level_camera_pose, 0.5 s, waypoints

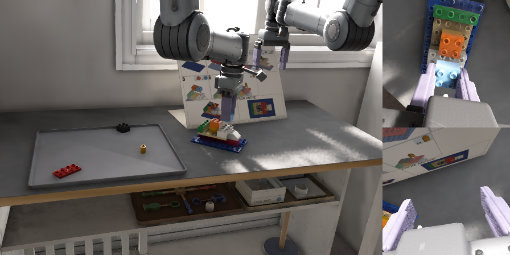R 293 277 1296, 0 100 0, 96 0 30, 94. L 136 386 1076, 0 100 0, 41 0 91, 30. Base. Camera 486, 2 38 93, 100 -6 0
R573569574500600500596500530094 L534597519500600500541500591030 B500500500

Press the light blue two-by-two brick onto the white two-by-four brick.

L534602519500600500541500591000
